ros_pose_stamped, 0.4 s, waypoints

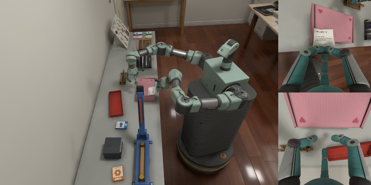R 611 -343 130, 0 0 -100, 73 69 0, 44, tips 0 -30 146, 26 15 146, -26 15 146. L 442 -181 141, 38 -46 -80, 20 -81 56, 2, tips 0 9 146, 7 -4 145, -9 -5 145. Base. Camera 780 880 1175, -12 -71 -69, -97 23 -7
right_pose: {position: {x: 0.6110, y: -0.3429, z: 0.1302}, orientation: {x: -0.395, y: -0.919, z: 0.001, w: 0.002}}
right_gripper: {position: 0.0440}
right_thumb: {thumb_x: 0.0000, thumb_y: -0.0303, thumb_z: 0.1462}
right_index: {index_x: 0.0257, index_y: 0.0148, index_z: 0.1464}
right_middle: {middle_x: -0.0259, middle_y: 0.0152, middle_z: 0.1462}
left_pose: {position: {x: 0.4421, y: -0.1807, z: 0.1412}, orientation: {x: 0.937, y: 0.155, z: 0.157, w: 0.271}}
left_gripper: {position: 0.0025}
left_thumb: {thumb_x: 0.0000, thumb_y: 0.0091, thumb_z: 0.1456}
left_index: {index_x: 0.0070, index_y: -0.0039, index_z: 0.1450}
left_middle: {middle_x: -0.0093, middle_y: -0.0051, middle_z: 0.1451}
base: {forward: 0.0000, left: 0.0000, turn_left: 0.000}

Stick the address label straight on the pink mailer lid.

right_pose: {position: {x: 0.6111, y: -0.3432, z: 0.1299}, orientation: {x: -0.399, y: -0.917, z: -0.001, w: 0.002}}
right_gripper: {position: 0.0437}
right_thumb: {thumb_x: 0.0000, thumb_y: -0.0300, thumb_z: 0.1469}
right_index: {index_x: 0.0266, index_y: 0.0152, index_z: 0.1467}
right_middle: {middle_x: -0.0261, middle_y: 0.0152, middle_z: 0.1461}
left_pose: {position: {x: 0.4446, y: -0.1875, z: 0.1552}, orientation: {x: 0.936, y: 0.138, z: 0.241, w: 0.218}}
left_gripper: {position: 0.0000}
left_thumb: {thumb_x: 0.0000, thumb_y: 0.0091, thumb_z: 0.1453}
left_index: {index_x: 0.0051, index_y: -0.0029, index_z: 0.1441}
left_middle: {middle_x: -0.0073, middle_y: -0.0041, middle_z: 0.1441}
